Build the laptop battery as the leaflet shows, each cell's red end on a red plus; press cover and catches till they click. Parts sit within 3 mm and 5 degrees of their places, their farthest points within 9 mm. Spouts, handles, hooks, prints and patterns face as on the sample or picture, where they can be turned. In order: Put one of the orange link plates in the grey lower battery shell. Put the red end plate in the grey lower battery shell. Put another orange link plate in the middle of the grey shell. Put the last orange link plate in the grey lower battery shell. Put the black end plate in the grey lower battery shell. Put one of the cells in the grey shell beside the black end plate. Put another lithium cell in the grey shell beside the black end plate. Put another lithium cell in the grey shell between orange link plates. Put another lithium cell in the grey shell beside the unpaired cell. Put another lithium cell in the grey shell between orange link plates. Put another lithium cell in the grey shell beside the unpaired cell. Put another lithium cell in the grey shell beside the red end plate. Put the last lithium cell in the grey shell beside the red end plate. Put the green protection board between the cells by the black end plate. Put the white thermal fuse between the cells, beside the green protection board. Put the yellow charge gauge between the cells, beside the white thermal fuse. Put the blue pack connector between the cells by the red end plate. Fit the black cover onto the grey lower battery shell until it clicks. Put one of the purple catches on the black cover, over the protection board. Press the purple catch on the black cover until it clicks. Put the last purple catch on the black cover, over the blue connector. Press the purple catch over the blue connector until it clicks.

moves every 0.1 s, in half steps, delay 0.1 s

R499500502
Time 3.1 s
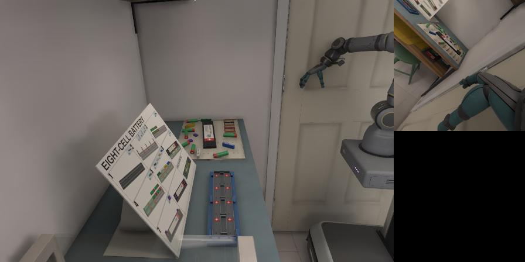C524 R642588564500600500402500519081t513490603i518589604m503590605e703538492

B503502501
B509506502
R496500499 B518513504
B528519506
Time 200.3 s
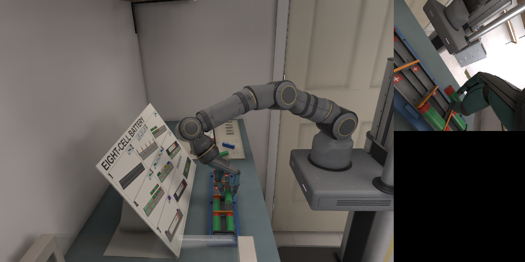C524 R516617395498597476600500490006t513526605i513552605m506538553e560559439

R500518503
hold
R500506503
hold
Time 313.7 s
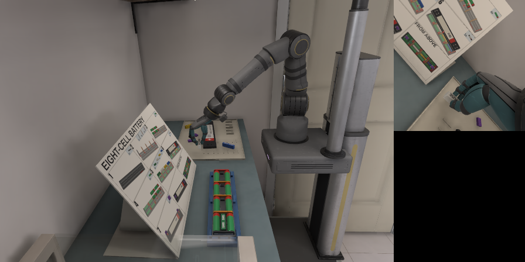C524 R497614477500600500400500504007t512529604i518548606m503550605e589527493

R554490393499504502500
R539496372500504503500
R528496363
R519498359499504502500
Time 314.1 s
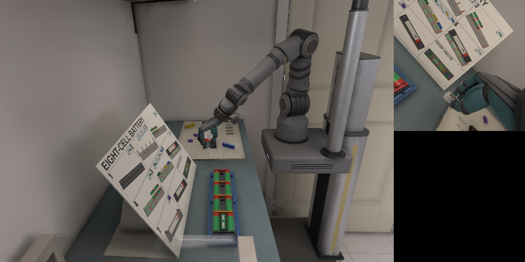C524 R505612461499600500400499506007t513529604i518548606m503550605e595527490

R513500357
R512502356499504502500
R512502356499504502500
R512502356
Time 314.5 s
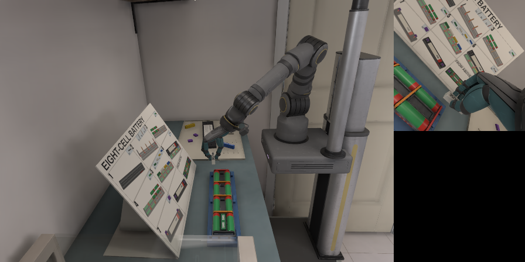C524 R508611437498600500400498508007t513529604i518548606m503550605e597534475

R511502360497504500500
R512504368
R511504380499502502500
R509506396499502502500
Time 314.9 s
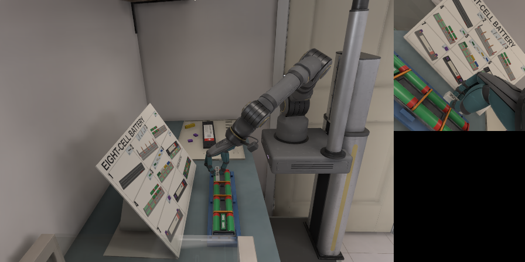C524 R510612414497600500401497511007t513529604i518548606m503550605e595544463

R505510414
R504516438
R502522461
R502524481
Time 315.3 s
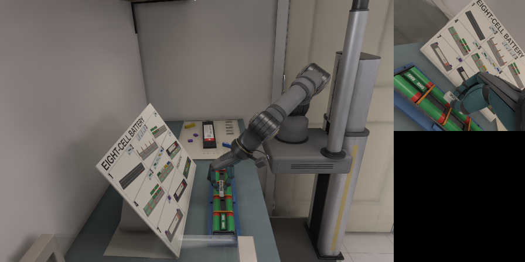C524 R511613398496600500401496512007t513529604i518548606m503550605e591553455

R500524493
R498520499
R499518502
hold
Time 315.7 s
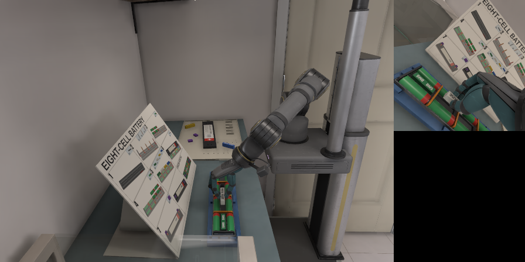C524 R511617395496600500401496512007t513529604i518548606m503550605e590556453

R499506502
hold
hold
hold
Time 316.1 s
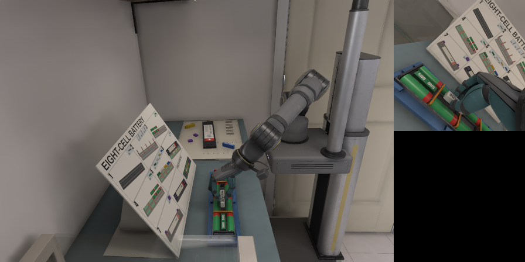C524 R511619395496600500401496512007t513529604i518548606m503550605e590557453

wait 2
R499500502507500500500
R498504499513500500500
R498508499518500499500
R498512499521500499500
